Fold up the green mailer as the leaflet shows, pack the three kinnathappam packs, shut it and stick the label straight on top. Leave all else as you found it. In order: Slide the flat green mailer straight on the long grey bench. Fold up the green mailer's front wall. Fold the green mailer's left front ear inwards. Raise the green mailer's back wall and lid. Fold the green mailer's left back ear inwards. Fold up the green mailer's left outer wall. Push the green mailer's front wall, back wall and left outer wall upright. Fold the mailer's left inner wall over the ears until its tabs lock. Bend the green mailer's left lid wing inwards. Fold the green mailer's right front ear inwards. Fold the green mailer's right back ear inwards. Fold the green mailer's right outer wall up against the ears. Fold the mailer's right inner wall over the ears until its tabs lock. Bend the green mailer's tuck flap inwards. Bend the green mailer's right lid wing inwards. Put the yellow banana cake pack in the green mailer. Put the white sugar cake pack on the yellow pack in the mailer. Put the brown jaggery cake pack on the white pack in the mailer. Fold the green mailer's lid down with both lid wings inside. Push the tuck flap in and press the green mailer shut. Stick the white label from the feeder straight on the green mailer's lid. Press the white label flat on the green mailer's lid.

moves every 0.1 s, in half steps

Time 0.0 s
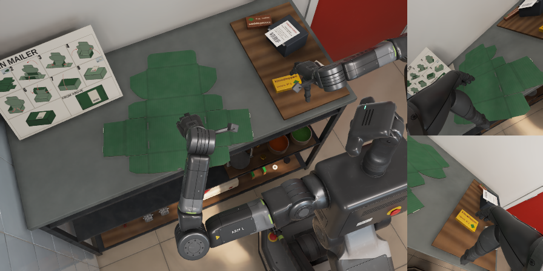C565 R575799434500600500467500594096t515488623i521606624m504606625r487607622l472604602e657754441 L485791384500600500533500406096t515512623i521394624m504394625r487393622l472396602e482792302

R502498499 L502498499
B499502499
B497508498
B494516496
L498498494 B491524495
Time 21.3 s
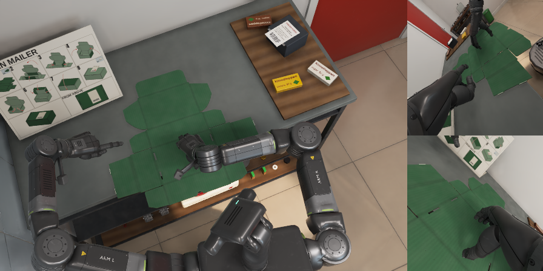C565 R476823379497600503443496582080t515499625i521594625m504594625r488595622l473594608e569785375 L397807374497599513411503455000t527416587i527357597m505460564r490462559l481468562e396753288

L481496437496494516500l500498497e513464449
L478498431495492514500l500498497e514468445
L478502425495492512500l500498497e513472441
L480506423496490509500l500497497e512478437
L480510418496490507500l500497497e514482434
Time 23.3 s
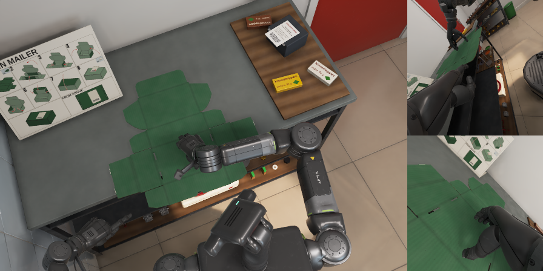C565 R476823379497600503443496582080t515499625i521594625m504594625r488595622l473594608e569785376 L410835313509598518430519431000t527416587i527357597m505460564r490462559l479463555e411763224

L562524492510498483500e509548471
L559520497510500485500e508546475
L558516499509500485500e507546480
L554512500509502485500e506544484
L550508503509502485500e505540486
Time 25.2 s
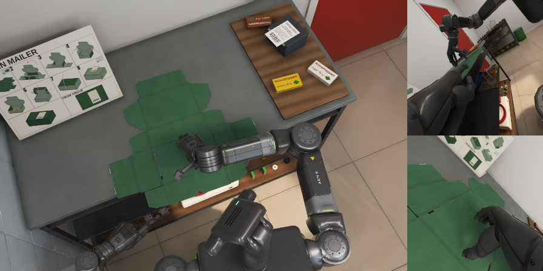C565 R476823379497600503443496582080t515499625i521594625m504594625r488595622l473594608e568785376 L435840314531590531437544436000t527416587i527357597m505460564r490462559l479463555e414783215

hold
hold
hold
R500508500 L518534504502500499500
R499516502 L534566510503500497500
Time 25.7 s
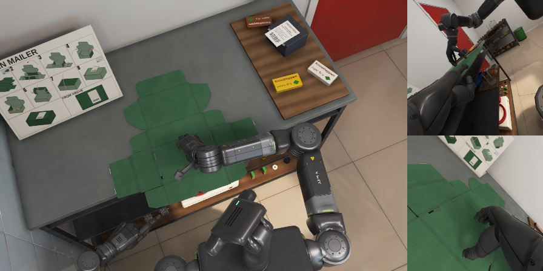C565 R476824379497600503443496582080t515499625i521594625m504594625r488595622l473594608e568786376 L436845315532589532437545437000t527416587i527357597m505460564r490462559l479463555e414783216

R497524503 L545574528503500497500
R497522503 L545556546504500499500
R499524502500502500500 L548536564
R499524502 L549520576
R499522502 L547508577500502500500
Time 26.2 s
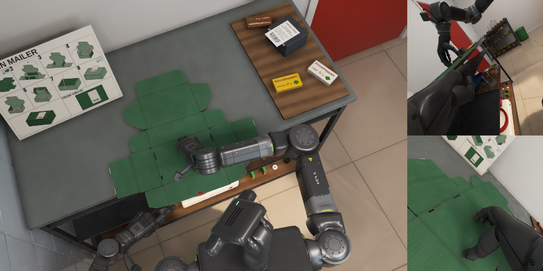C565 R474829379497600503444496583081t514498624i521594625m504593625r488595622l473594608e568789376 L448856329533588533437547438000t527416587i527357597m505460564r490462559l479463555e401791230

R501526502 L540496566500506500500
R502528501t501503500m500502501 L523468539499512502500
Rm501503501 L507438517497518505500
Rm501504501 L493422506492520510500
Rt502505501m501505501 L489420511488516516500
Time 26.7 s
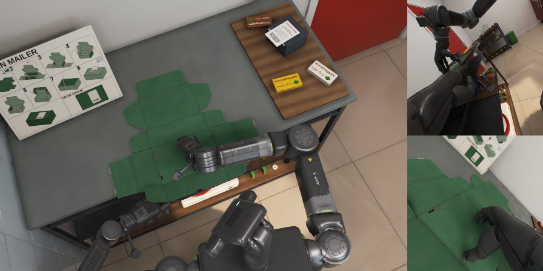C565 R474829380498600502444497583082t514497624i521594625m504593625r488595622l473594607e567789375 L451845336533591526428541445000t527416587i526358599m505460564r490462559l479463555e394788243

Rt502506501m501505501 L484418519486508518500i501497496
L482418527484500519500i501496495
Rt503506501 L483428538483492521500i501495493
Rt503507501m500504501 L482438548483488521500i498496495l499500500
L479452561484486519500i496498498l498500499
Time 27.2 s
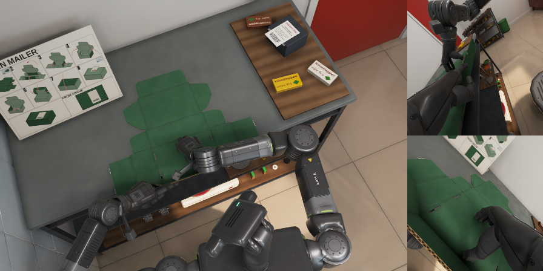C565 R474829379498600502444498583082t514498624i521594625m504594625r488595622l473594607e567789375 L446829343515598513423520439000t527416587i529355595m505460564r490462559l478463555e391786251

Rt503507502m500504501 L476468566487488514500i493501502l498499499
L482484550i491503504l498499499
R502528501 L494496522498496501500i487503503l499500500
R502526499502500499500t503508501 L508516481506502492500i487501502l501500501
Rt502505501i500498501m500501500 L515536446510508485500i487500500l503500501
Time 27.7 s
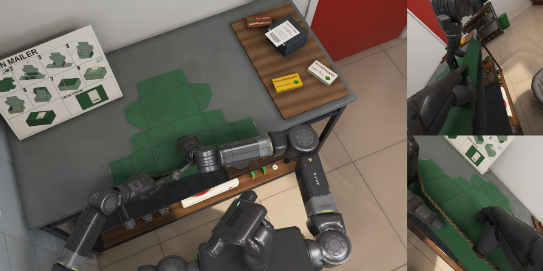C565 R474829380498600501444498583081t514499625i521594625m504595625r488595622l473594607e567789375 L445828346514598513423519439000t527416587i525357598m505460564r490462559l477462554e389786258

R502524499502500499500t501508501i500495501m500498500 L503546425507512488500i487499498l504500501
R502522499t501514501i500493501m500496500 L478540423501514498500i494498496l504501501e529492420
R502520501499502498500t501516501i500493500 L449530441495518505500i503498497
L426520464490522511500i509499499l501501501
R502518501498500499500t502514501i500496500 L409512485490526515500i508500501l499500500
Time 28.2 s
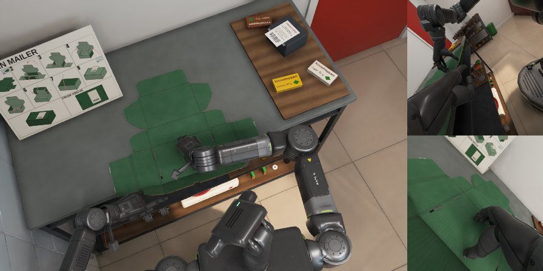C565 R474829380499600500444499583075t514501625i521589626m503594625r488595622l473595607e566789375 L434835331514599509414517452000t527416587i523356596m505460564r490462559l480463555e394785243

R504516501t502510500i500499500 L406506498490528515500i505500501l499499500
R504516501t501505500i500501500m501498500 L438502502492518510500
Rt501503500i500502500 L474500503
Rt501501500i500503500m501499500
Rt501500500i500504500 L501498502500502500500
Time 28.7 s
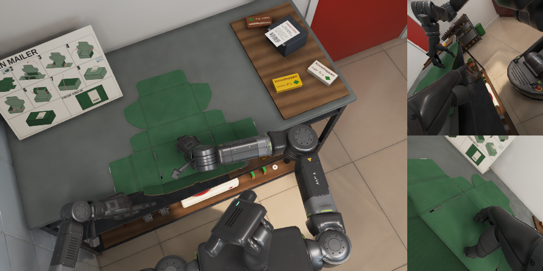C565 R474829380499600500444500583072t514504625i521589626m504593625r488595622l473595607e566789375 L423836331509599504409510461000t527416587i527356597m505460564r490462559l479462555e393785247

Rt501498500m500500501
hold
Rt501497500i500504500
hold
hold
L502500501
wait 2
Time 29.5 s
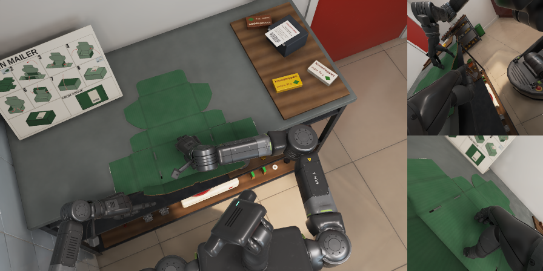C565 R474829380499600500444499583075t515503625i521593626m504592625r488595622l473595607e566789375 L423836331510599504408510461000t527416587i527356597m505460564r490462559l479462555e392785247

Rt500497500
Ri500501500
hold
L495502520501502502500
L485510552499506504500
L475500571499508504500
L471476572499506502500
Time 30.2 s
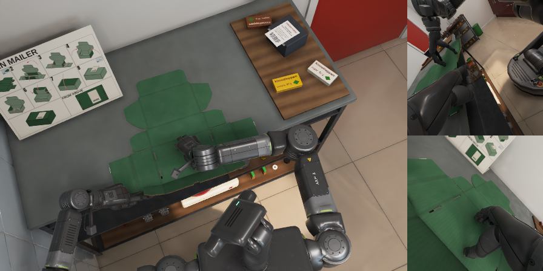C565 R474829380499600500444500583075t514503625i521594626m504592625r488595622l473595607e566789375 L420837339508600503407509464000t527416587i527356597m505460564r490462559l479462555e390786256

L482454567499502502500
L507448564497500505500
L532454560498500509500i500498497
L555462552498500509500i498496493
L571474533498498509500i497496493
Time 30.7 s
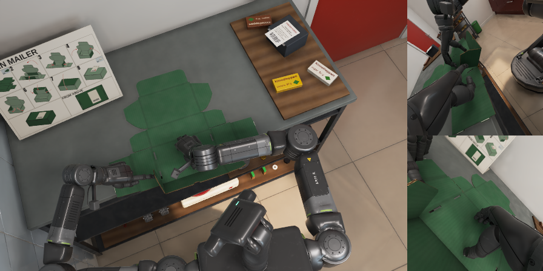C565 R474829380499600500444500583075t514503625i521594626m504592625r488595622l473595607e566789375 L423827354503600501406504466000t527416587i528356596m505460564r490462559l479462555e387788274

L582488512498498507500i496496494
L580508489497500505500i497499498
L574526474i499503505
L555530473500500500500i503504507
L529518484i507505507
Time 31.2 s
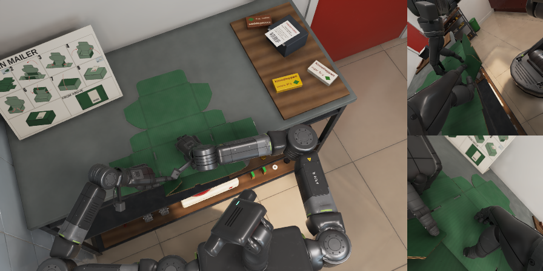C565 R474829380499600500444500583075t515503625i521594626m504592625r488595622l473595607e566789375 L441830352500600500406500465000t527416587i525356597m505460564r490462559l479462555e387789277

L490494501503500495500i509506507
L446472514505500486500i509505505
L413466508506500484500i505502501
L401476487505500488500i499496495
L406488479506496490500i494496495
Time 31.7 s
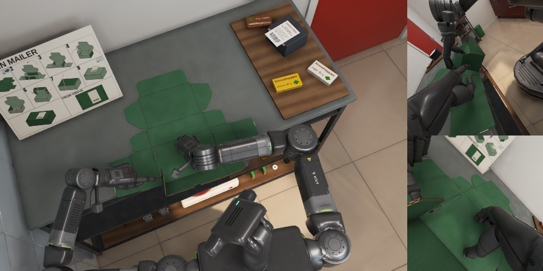C565 R474829380499600500444500583075t515503625i521594626m504592625r488595622l473595607e566789375 L425825352509600504407510465000t527416587i532359599m505460564r490462559l479462555e387788271

R505514497 L416494495508490483500i494497496
L426498517510486477500i496499499
R506512498500502500500 L430500533513484472500
R506510498 L438500547513484472500
L447502566514488474500
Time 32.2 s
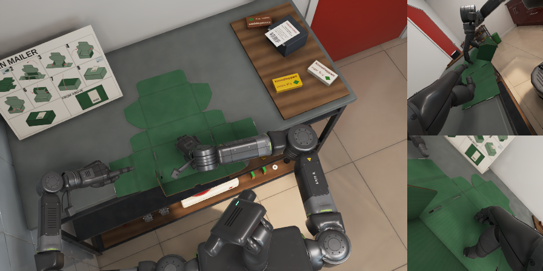C565 R474829380499600500445499583075t514503625i521594626m504592625r488595622l473595607e566789375 L407825360529594516416533456000t527416587i527357597m505460564r490462559l479462555e388788269

R506508498502500499500 L457502582512492476500
R506506498 L465504594511494479500e502516595
Rm500502500 L467504604511494480500
R506504498502502501500 L468502608514496482500
R506502498 L472504596512496482500e531540618
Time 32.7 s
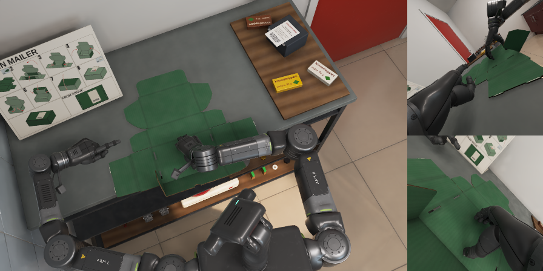C565 R474828380499600501445498584076t515502625i521594626m504593625r488595622l473595607e567789375 L398826385546585527427553458000t527416587i527357597m505460564r490462559l479462555e389793293

L479504576509496487500e535540602
R503502497 L482504558508496490500e538532596
R503500497t500499500i500499500 L483502554506498490500e555518607
L491502536504498493500e545508585
Rt500500499 L500500516
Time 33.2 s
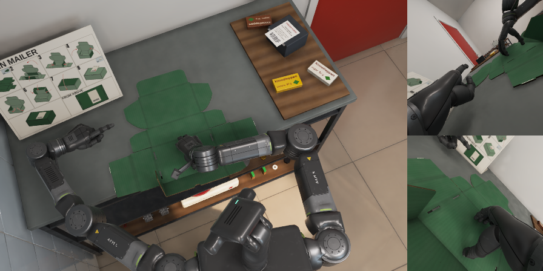C565 R474828380499600501445498584077t516501625i521593626m504594625r488595622l473595607e567789375 L394827399553579532433562459000t527416587i527357597m505460564r490462559l479462555e399800317

Rt500501500
hold
Rt499500500
Rt500496500i500501500
hold
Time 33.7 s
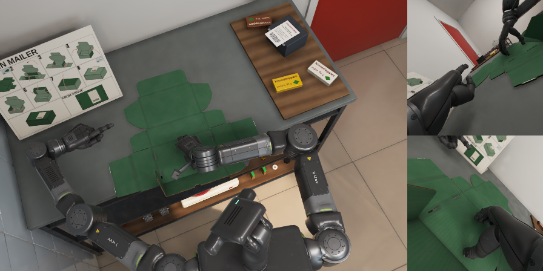C565 R474828380499600502445498584078t515501625i521594626m504594625r488595622l473595607e567788375 L394827399552579532433561459000t527416587i527357597m505460564r490462559l479462555e400799318

Rt500496500 L507496494
Rt500497499
hold
hold
Rm499500500
hold
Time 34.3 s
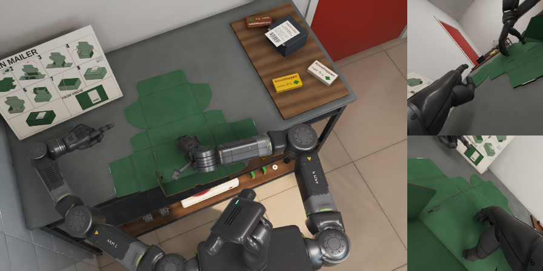C565 R474829380499600502445498584081t515498624i521594626m504594625r488595622l473595607e567788375 L394827398552579532433561459000t527416587i527357597m505460564r490462559l479462555e399800317

R503500497507500502500 L503498497
R504500493520500507500 L503500497
R507498488532500512500t500501501 L506502498501500498500
R507498486539500515500 L506502500
R507500488539500515500m501500500e498498501 L506502500
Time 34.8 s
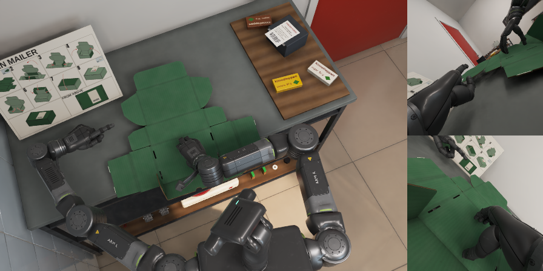C565 R475827379491597523446476581081t515499625i521594626m503595625r488595622l473595607e568788375 L395828398553578533433562459000t527416587i527357597m505460564r490462559l479462555e400800317

R505500488538500513500t500501500 L506502500501500498500
R505502488538500513500 L506504498
R505504488541500514500 L506504500501500498500e509512512
R505504488536500511500 L518502512501500498500e511518511
R504504493522500506500 L549504537503500495500e516526514
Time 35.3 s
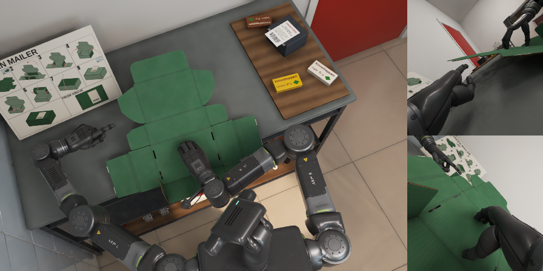C565 R475826377482584551450448569081t515499624i521594626m504595625r488595622l473595607e566788375 L397829400555576534435565460000t527416587i527357597m505460564r490462559l479462555e401803319

R502504499t500502500 L579502558503500495500
L598498565505500495500
L603494562505500495500
Rt500502501 L602492556505498495500
R501506504496500499500m500499501 L589490547
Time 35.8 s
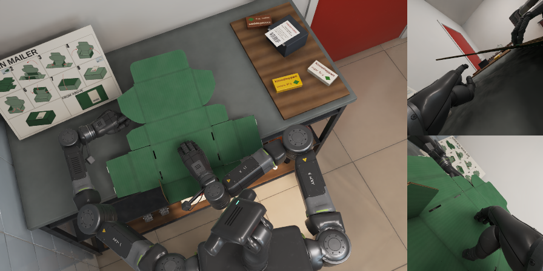C565 R475826377482584552450447569081t515499624i521594626m504595625r488595622l473595607e565788375 L421828416558573536438569462000t527416587i527357597m505460564r490462559l479462555e405810322

R500506508484500494500 L552492524
R499508513472500489500 L520492505
R498510515466500488500t500502500 L503492495
R498510515466502488500 L501492496499502498500
R499512513463502487500m499499500e502498501 L503492495i500499499
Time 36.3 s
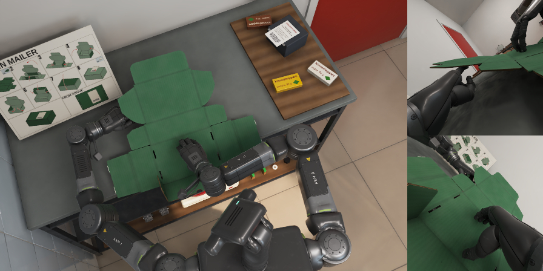C565 R475827379490595530447470579081t514499624i521594626m505594625r488595622l473595607e567788375 L425827417559572536438569462000t527416587i527358598m505460564r490462559l479462555e405811322

R499514513463500487500e500496500 L503490495i500498498
R499516511463500487500t501503500 L503490495i500497497
R501516510463500487500i500500499 L504486491502502501500i500497496
R502516508468500490500 L506482482501508502500i501498497
R502516506475500492500 L508474469497514505500i502496493e489482489
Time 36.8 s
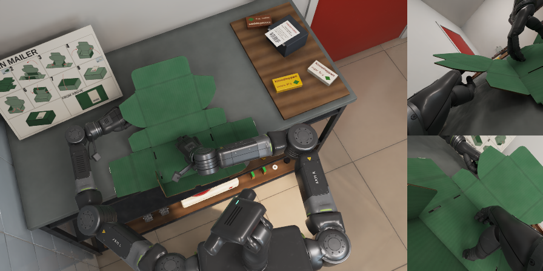C565 R474829380498600503445497583081t515499624i521594625m504594625r488595622l473595607e567788375 L426825415560573534437569464000t527416587i526357598m505460564r490462559l479462555e404811321

L513464447496520509500i503495493e476474481
R504514499t501504501 L517462429494526516500
Rt501503501m499500502 L518470419491524521500i504496493
L517480417490520525500i504496493
L515492415489516530500i504496493
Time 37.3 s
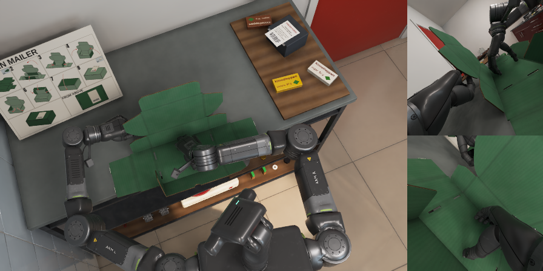C565 R474829380499600500445499583079t515500625i521594625m504594625r488595622l473595607e566788375 L429819397552584518421555473000t527416587i528352591m505460564r490462559l479462555e397805312

L513500418491512529500i503496493
Rt502501500 L517512417494508522500i503496493e469480430
R506516498m500500502 L518518429495504514500t502501498i501497494
L514512457t504504500i498499498
R504516499498502499500 L504502499501502498500t504507503i498503504
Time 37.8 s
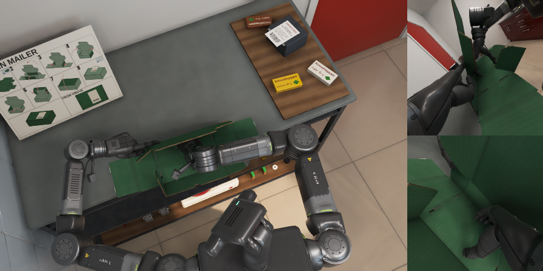C565 R474828380499600501444499583078t515501625i521594625m504595626r488595622l473595607e567788375 L431821381540591512413542473000t528417585i526349586m505460564r490462559l479462555e391801297

Rt502499500 L494492547505500488500t502508503i501505507
L485490583509496479500t501506502i503505507
Rt502499500 L484494597510490475500t501501497i503502502
Rm499500500 L483506593512486474500t501495493i505497495
L480514582512484476500t501490488i505496494
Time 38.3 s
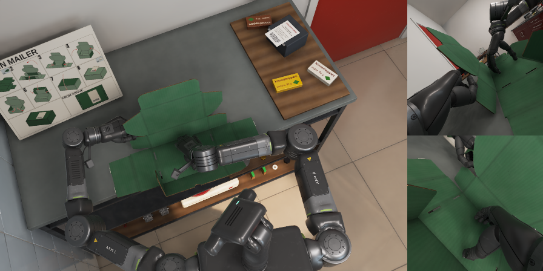C565 R474829380499600501445499583079t515500624i521594625m504594625r488595622l473595607e566788375 L428821401555581521425559471000t532420582i528356597m505460564r490462559l479462555e398806312

Rt502500500 L465520565510482483500t502488486
Rm499501501 L437524535503484497500t499494499i501495493e517494533
L415524508496486509500t496500509i497495493e508478523
L413520490492488517500t495504513i494495493e502472514
Rt502499500m499501501 L425518481489488521500i497501501e493476498
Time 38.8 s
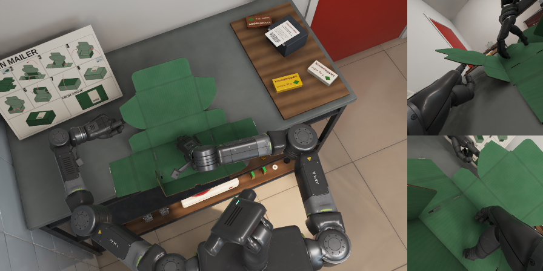C565 R474829380499600501445499583079t515500624i521594625m504594625r488595622l473595607e566788375 L410827406551582526427557461000t529415585i526350588m505460564r490462559l479462555e402804319

L446514469486490526500t498502504i500504505
L460512457485490529500i501506507
L471510452483490529500t500501501i501505506
Rm499502502 L472510449481490532500i500503504
L474510449481492532500i500501501
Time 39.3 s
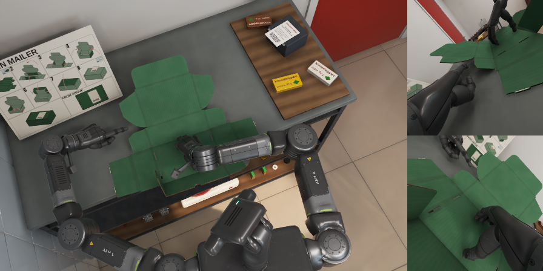C565 R474829380499600501445499583079t515500624i521594625m504594625r488595622l473595607e566788375 L400831395526595517420531448000t528416587i527357597m505460564r490462559l479462555e395800308

L478508456484492527500
L487502474
hold
Rt502498501 L502498499498500501500
L502498501
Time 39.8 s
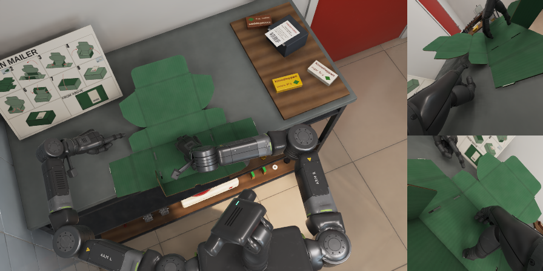C565 R474829380499600501445498583079t515500625i521594625m504594626r488595622l473595607e567788375 L397832390517598512419520445000t528417587i527357597m505460564r490462559l479462555e392798302

hold
hold
Rt502498499 L504500491494498510500
Rm500503500 L505504480487496520500
L508506475482496525500
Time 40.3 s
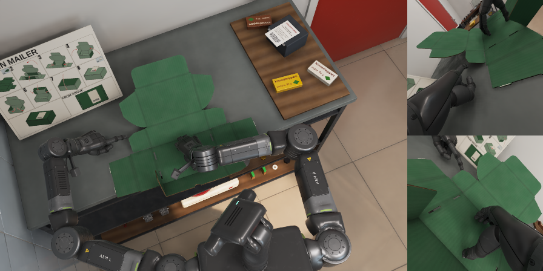C565 R474829380499600501445499583080t515499625i521594625m504594625r488595622l473595607e566788375 L397833388508599506419510442000t528417587i527357597m505460564r490462559l479462555e392797301

L515506479484496525500
L533506493488498518500
L551502505e501494502
L548490487503500495500
Rt501499499 L533474452510500485500i501500501
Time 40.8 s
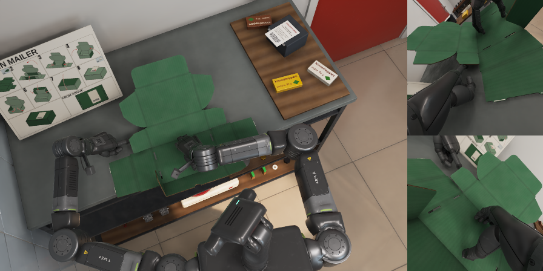C565 R474829380499600500445499583080t516499624i521594625m504594625r488595622l473595607e566788375 L405834385501600501419501441000t528417587i526357597m505460564r490462559l479462555e391795299

Rt500499500 L533466429i501502503
Rm499503502 L547464434i501503504
Rm499503502 L566464462499500502500i502500501
Rt501499500 L578466490495500505500i503497497
L580476520494500508500i504494493
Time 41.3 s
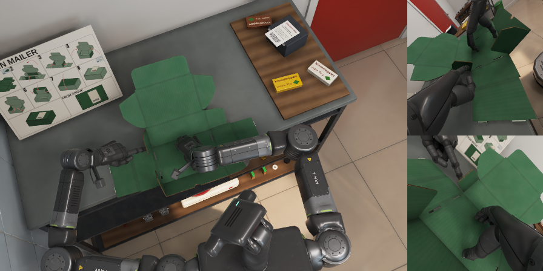C565 R474829380499600501445499583080t515499624i521594625m504595625r488595622l473595607e567788375 L419826375502600502420503440000t528417587i527358599m505460564r490462559l479462555e388793286

L575492542i503494492
L560516556497500503500e516510568
L547536560i498495493e517512564
L528534544i496495493
L511516518i494495493
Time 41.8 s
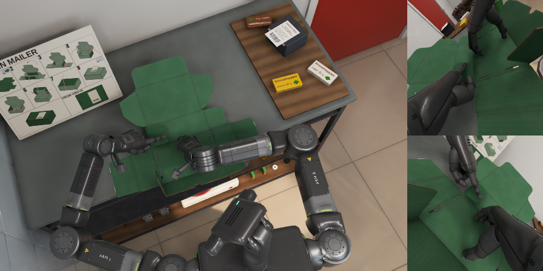C565 R474829380499600501445498583080t515499624i521594625m504594625r488595622l473595607e566788375 L430831386500600500420500440000t528417587i527351590m505460564r490462559l479462555e391795301

Rm500503501 L483486484505500495500i495496494
L462464456510500489500i497499497
L440464452510500489500i501501501
L427478466506500492500i504503504
Rt499500500 L428502492501498498500i504502503
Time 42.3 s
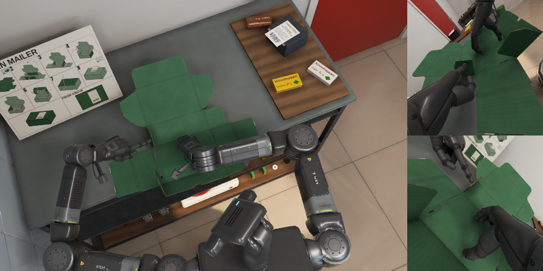C565 R474829380499600501445499583080t515499624i521594625m504595625r488595622l473595607e566788375 L420825379506600505420508441000t528417587i525353592m505460564r490462559l479462555e389794290

L439520518500492500500i502501501
L457536540498488501500i501500500
L473546555500486500500
L504538553500488500500
L534524541
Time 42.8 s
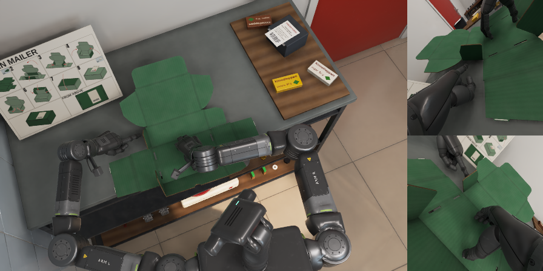C565 R474829380499600501445499584080t515499624i521594625m504594625r488595622l473595607e566788375 L411834389507600506426509433000t528417587i527355595m505460564r490462559l479462555e390797296

L552506526i500499499e506500523
L554492517501504502500
L541466498502514501500
L523444477500526500500i501498496
Rt500501501 L479450468500522500500i504496493
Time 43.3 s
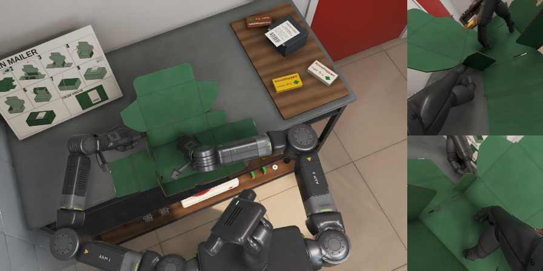C565 R474829380499600501445499584081t515499624i521594625m504594625r488595622l473595607e566788375 L420830390506600505421508440000t528417587i525355596m505460564r490462559l479462555e391796300

L438476469i505496493
R504516499 L430502452503502495500i505496493
L453508430506498492500i502496493
Rt499501500 L479508406510496489500i499498498
L497506393509494487500i497500500
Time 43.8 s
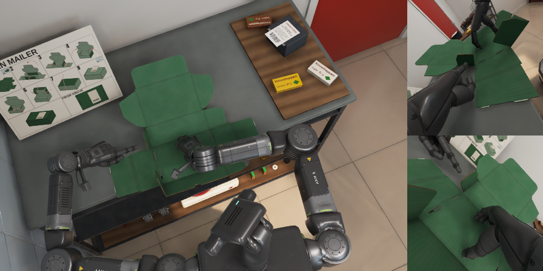C565 R474829380499600501445499584080t515499625i521594625m504594625r488595622l473595607e566788375 L409828376511599509419514443000t528417587i530353592m505460564r490462559l479462555e388794285

Rt499501499 L504508389509494485500i498502502
L508510388509492485500i498504505
L515516391510490485500e521436375
L519522394511488487500e531442382
L527528400513486486500
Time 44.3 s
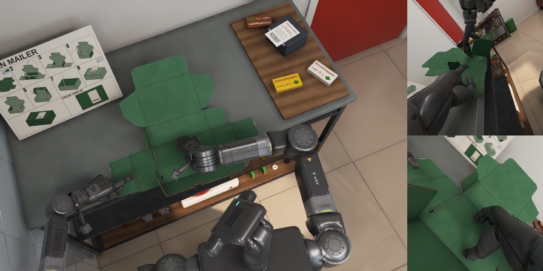C565 R474829380499600501445499584080t515499624i521594625m504595625r488595622l473595607e567788375 L412832346522595520427530438000t528417587i527356597m505460564r490462559l479462555e391781253

L534536400513484486500e547474388
L536540402512482484500e553502389
L537538405512482484500e560530391
Rm500501501 L528528435508488490500e547532421
L517514471503494495500
